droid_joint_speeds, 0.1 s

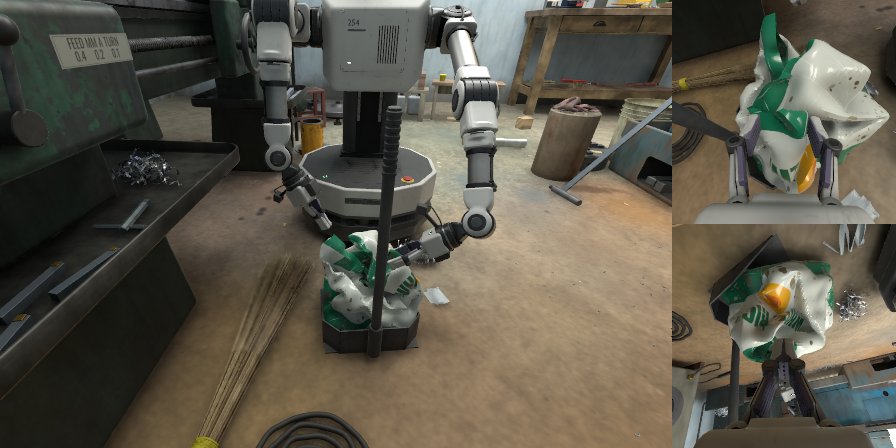R joints 99 -4 89 83 -32 -147, 540 -106 271, 4 52 -85, -94 30 14, 0. L joints 71 2 35 64 -66 26, 609 88 219, -7 -82 -57, -96 21 -18, 60. Torso joints 222. Camera 1303 -1 733, -85 -8 -52, -10 100 0

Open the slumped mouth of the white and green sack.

[-0.01, 0.10, -0.11, -0.32, -0.10, -0.03, 0.58, 0.09, 0.02, 0.26, 0.05, 0.06, -0.16, 0.79, 0.001]
